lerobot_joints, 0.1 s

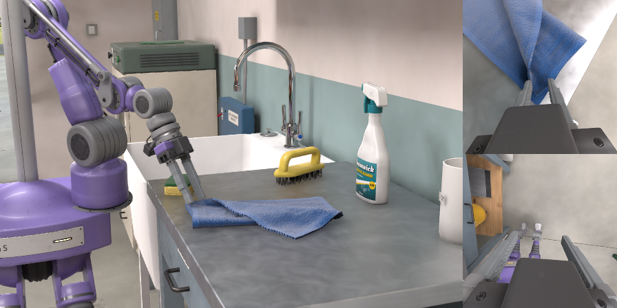R joints -11 -2 79 -2 82 12, 393 -97 1108, 0 0 -100, 0 -100 0, 80. L joints 34 -31 119 6 53 -2, 233 350 912, 43 27 -87, 53 -85 0, 28. Torso joints 287. Camera 1512 -8 1324, -92 32 -23, 34 94 -2
{"right_j1.pos": -11.4, "right_j2.pos": -1.8, "right_j3.pos": 79.3, "right_j4.pos": -1.6, "right_j5.pos": 82.4, "right_j6.pos": 11.5, "right_grip.pos": 100, "left_j1.pos": 33.7, "left_j2.pos": -31.4, "left_j3.pos": 118.7, "left_j4.pos": 5.5, "left_j5.pos": 53.5, "left_j6.pos": -2.4, "left_grip.pos": 35, "t1.pos": 287.2}

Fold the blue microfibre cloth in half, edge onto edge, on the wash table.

{"right_j1.pos": -11.4, "right_j2.pos": -1.8, "right_j3.pos": 79.3, "right_j4.pos": -1.6, "right_j5.pos": 82.4, "right_j6.pos": 11.5, "right_grip.pos": 100, "left_j1.pos": 33.6, "left_j2.pos": -32.4, "left_j3.pos": 117.0, "left_j4.pos": 5.3, "left_j5.pos": 54.0, "left_j6.pos": -3.1, "left_grip.pos": 35, "t1.pos": 287.2}
